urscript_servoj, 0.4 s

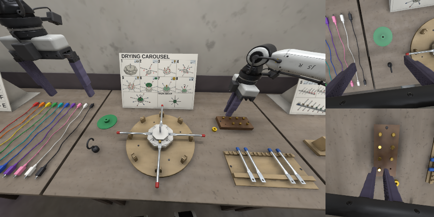R joints 106 56 -107 87 -81 87 -46, 502 -353 852, -1 1 -100, -97 24 1, 18. L joints 123 45 -105 83 -69 102 -150, 492 289 1008, 0 0 -100, -11 -99 0, 128. Torso joints 252. Base. Camera 153 -6 1226, 73 -6 -68, -8 -100 0
servoj([1.8485, 0.9759, -1.8605, 1.5263, -1.4051, 1.5235, -0.8086]) # right
rq_move(218) # right
servoj([2.1424, 0.7935, -1.8242, 1.4448, -1.1971, 1.7823, -2.6146]) # left
rq_move(0) # left
set_torso([0.252])
set_base([0.000, 0.000, 0.0000])

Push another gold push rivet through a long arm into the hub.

servoj([1.7912, 0.9823, -1.8714, 1.5447, -1.4492, 1.4603, -0.9175]) # right
